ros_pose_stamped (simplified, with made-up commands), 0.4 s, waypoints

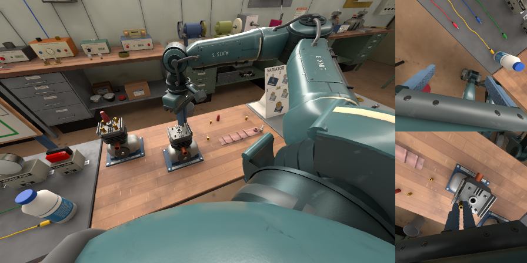R 411 -249 180, -1 0 -100, -37 93 1, 9. L 391 391 259, -1 0 -100, 21 -98 0, 110. Base. Head -40 45. Camera 92 -52 497, 54 -46 -71, -64 -77 0
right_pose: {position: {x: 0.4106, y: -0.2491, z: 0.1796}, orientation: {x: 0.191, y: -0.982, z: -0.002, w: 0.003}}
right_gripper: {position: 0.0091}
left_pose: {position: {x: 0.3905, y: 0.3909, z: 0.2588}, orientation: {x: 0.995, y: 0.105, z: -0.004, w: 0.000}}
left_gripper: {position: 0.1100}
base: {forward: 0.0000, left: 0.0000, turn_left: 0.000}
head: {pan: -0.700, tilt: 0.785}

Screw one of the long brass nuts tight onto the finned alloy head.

right_pose: {position: {x: 0.4106, y: -0.2490, z: 0.1796}, orientation: {x: -0.253, y: -0.967, z: 0.001, w: 0.004}}
right_gripper: {position: 0.0064}
left_pose: {position: {x: 0.3906, y: 0.3909, z: 0.2589}, orientation: {x: 0.995, y: 0.104, z: -0.003, w: 0.000}}
